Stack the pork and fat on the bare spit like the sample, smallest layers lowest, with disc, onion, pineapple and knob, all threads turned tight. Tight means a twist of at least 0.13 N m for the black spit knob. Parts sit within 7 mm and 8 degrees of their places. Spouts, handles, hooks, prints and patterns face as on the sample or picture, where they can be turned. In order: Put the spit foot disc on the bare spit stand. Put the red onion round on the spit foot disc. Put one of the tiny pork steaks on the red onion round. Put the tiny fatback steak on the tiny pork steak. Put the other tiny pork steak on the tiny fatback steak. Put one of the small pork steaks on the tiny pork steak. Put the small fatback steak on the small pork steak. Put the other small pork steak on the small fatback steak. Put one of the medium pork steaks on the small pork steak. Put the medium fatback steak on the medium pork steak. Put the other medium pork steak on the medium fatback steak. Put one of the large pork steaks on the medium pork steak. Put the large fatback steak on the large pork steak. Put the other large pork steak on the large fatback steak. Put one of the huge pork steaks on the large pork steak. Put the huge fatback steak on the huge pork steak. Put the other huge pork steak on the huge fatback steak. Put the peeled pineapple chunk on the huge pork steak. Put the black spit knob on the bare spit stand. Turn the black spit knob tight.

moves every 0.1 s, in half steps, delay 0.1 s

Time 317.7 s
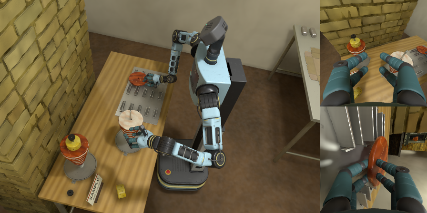C551 R510871604414544525458410514007t519487630i519511630m481512630r481488630e566782630 L494771418427548549556500583026t519521631i519479631m481479631r481521631e598786400

R503480500505500521500
R504476501507500525500
R504470501510500531500t500520490i500470482r500529482e496520485
R504466501510502534500i500469481m500466478
R504460498511500537500t500517492i500468479m500465477r500526484
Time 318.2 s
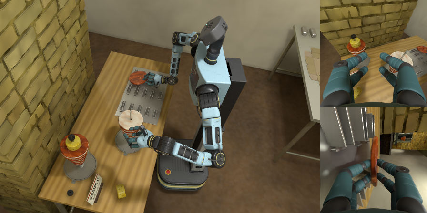C551 R511865604407525527476403508005t519491628i519513631m481514632r481492628e566785627 L494771418427548549556500583026t519521631i519479631m481479631r481521631e598786400

R503456500509502536500t500515493i500466478m500464476r500524486
R503456500508500533500
R503458500508502527500t500513495i500465477m500465478r500522489
R503466500507500522500
R500472500506500516500i500465476m500463476r500521489
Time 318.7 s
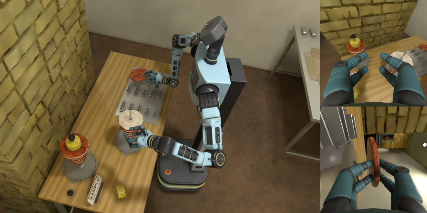C551 R511857604404505529496400503005t519493627i519514632m481515632r481494627e566788625 L494771418427548549556500583026t519521631i519479631m481479631r481521631e598786400

R502482501503500510500t500512495m500462474
hold
Ri500464475m500463475r500521490
hold
hold
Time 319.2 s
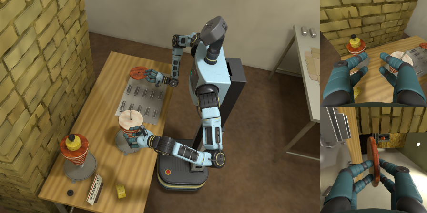C551 R511854604404500529500400502005t519493627i519514632m481514632r481493627e566788626 L494771418427548549556500583026t519521631i519479631m481479631r481521631e598786400

R500484486500498503500
R500470468502496504500m500462474r500520490
R498452447501492506500
R499442433501488506500
R498430420501486506500t500511496i500464474m500463475r500520491
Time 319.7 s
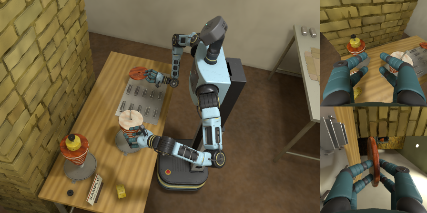C551 R510849598404499526501400502005t519493627i519514632m481514632r481493627e566787626 L494771418427548549556500583026t519521631i519479631m481479631r481521631e598786400

R498422410501484508500
R498416403501482508500
R497414397501480508500i500463473m500462473r500519491
R495412393500476510500e476494493
R496414392500476510500e469496488
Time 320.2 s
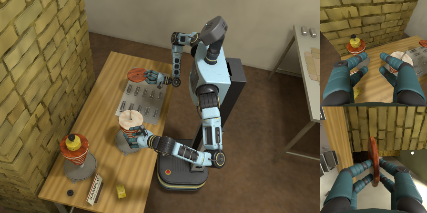C551 R509832578401496514504400502005t519493628i519514632m481514632r481493627e564784627 L494771418427548549556500583026t519521631i519479631m481479631r481521631e598786400

R494414391500474510500
R495416389500474510500
R494418388500472510500t500511497i500463472r500519492
R495422386500472510500e459508468
R496426384500472510500e455510460
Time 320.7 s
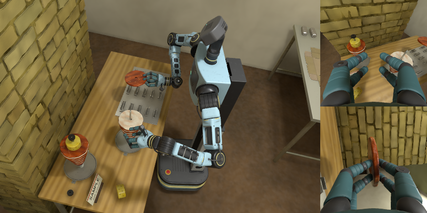C551 R508815553400491496509400503005t519492628i519514632m481514632r481493628e558784624 L494771418427548549556500583026t519521631i519479631m481479631r481521631e598786400

R496428382500472510500m500462472e450510453
R495430379500472510500e451512448
R493434378500474510500e450512440
R495438376501474508500e450512433
R493442375500476507500e449510427
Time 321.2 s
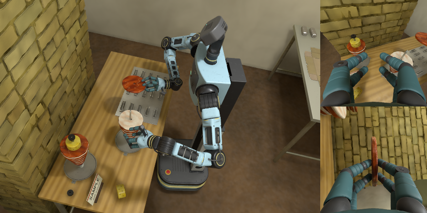C551 R506800527404486477513401505005t519491629i519513631m481513632r481491629e548787614 L494771418427548549556500583026t519521631i519479631m481479631r481521631e598786400

R495448376500476507500e452508422
R493454378500478507500e456506420
R494464383500478507500e462504419
R494472388501480506500e468504421
R494482398499482504500e474504425
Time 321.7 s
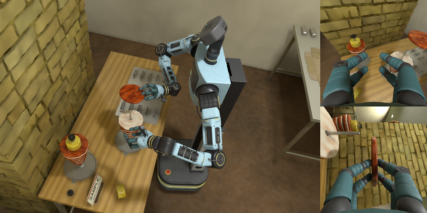C551 R504791500409482462517402506005t519491629i519513631m481512632r481491629e538789597 L494771417427548549556500583026t519521631i519479631m481479631r481521631e598786400

R496490409499484504500e483502431
R496498426499488504500e489502443
R499502443500490503500e494502454
R500508466499494502500e496502470
R502510484
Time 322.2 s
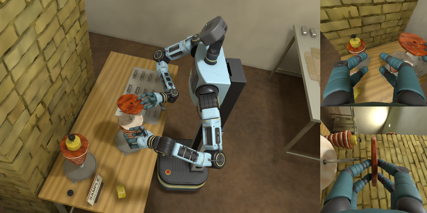C551 R503789482414481454518402507005t519491629i519512631m481512632r481491629e534790583 L494771417427548549556500583026t519521631i519479631m481479631r481521631e598786400

hold
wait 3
Ri500464472m500463472
hold
R504496505
hold
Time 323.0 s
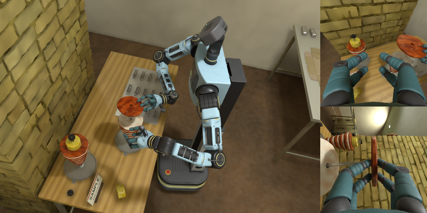C551 R503791481414481453518402508005t519491629i519512631m481512632r481491629e534790581 L494771417427548549556500583026t519521631i519479631m481479631r481521631e598786400

hold
hold
hold
R504494501500500497500
R504492501502500494500t500512495i500464471m500463471r500520491
R503486502506500485500
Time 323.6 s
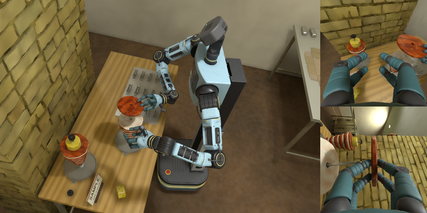C551 R503791481414481453517402508005t519491629i519512631m481512632r481491629e534790581 L494771417427548549556500583026t519521631i519479631m481479631r481521631e598786400

R502484504509500480500
R503486502509500480500
R503496502508500486500i500465473r500522490
R503508502503500492500
R503520502
